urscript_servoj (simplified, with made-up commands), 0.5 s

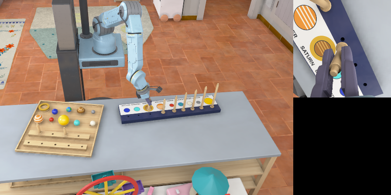R joints 66 51 -10 106 63 36 45, 282 -501 117, 41 -9 -91, -20 -98 1, 11. Torso joints 511. Camera 27 -1695 1199, 15 75 -65, 99 -15 5
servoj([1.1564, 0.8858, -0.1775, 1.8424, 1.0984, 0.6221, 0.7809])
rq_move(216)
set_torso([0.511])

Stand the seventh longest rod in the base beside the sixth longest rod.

servoj([1.1366, 0.9154, -0.1794, 1.8136, 1.1004, 0.6186, 0.8054])
rq_move(255)
